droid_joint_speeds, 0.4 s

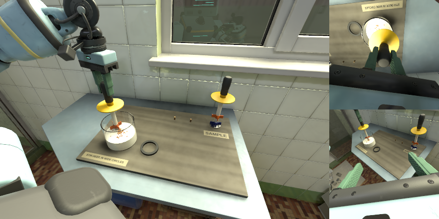R joints 90 25 -17 129 -93 85 2, 434 -56 288, 22 89 -40, 98 -22 5, 110. L joints 21 101 39 110 -70 109 -141, 392 463 227, 1 -1 -100, -18 98 -1, 28. Torso joints 294. Base. Camera 214 58 432, 62 54 -58, 66 -75 0

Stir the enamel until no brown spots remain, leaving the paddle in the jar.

[0.00, 0.00, 0.00, 0.00, 0.00, 0.00, 0.00, 0.00, -0.14, 0.25, 0.00, 0.02, 0.15, -0.25, 0.13, 0.83, 0.000, 0.000, 0.000, 0.000]
